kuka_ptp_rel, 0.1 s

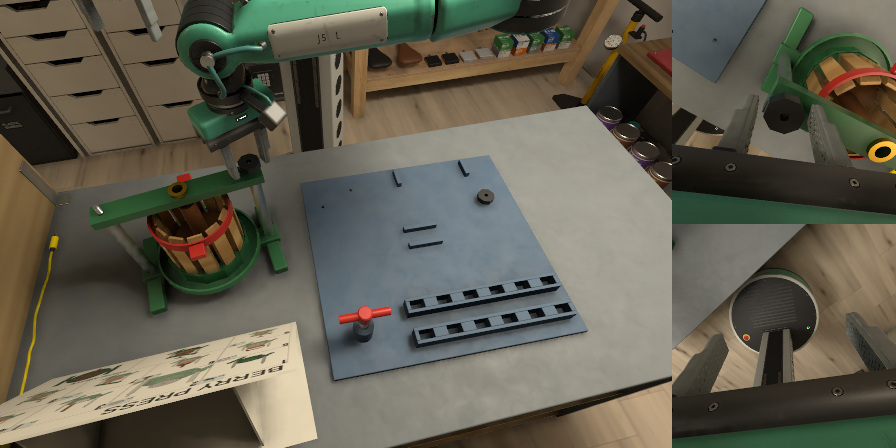R joints 94 42 -81 132 -80 97 -90, 402 -136 330, 0 0 -100, 0 -100 0, 110. L joints 93 39 -97 106 90 -85 -57, 558 156 235, 0 0 -100, 82 -57 0, 46. Torso joints 758. Base. Camera 922 426 684, -53 -18 -83, -30 95 -2

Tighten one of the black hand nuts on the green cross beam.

R: PTP_REL {A1 -0.18, A2 0.02, A3 -0.13, A4 0.06, A5 -0.27, A6 -0.10, A7 0.00}
L: PTP_REL {A1 0.08, A2 0.04, A3 -0.52, A4 -0.11, A5 0.11, A6 0.62, A7 11.75}
SET_torso({t1 1.8})
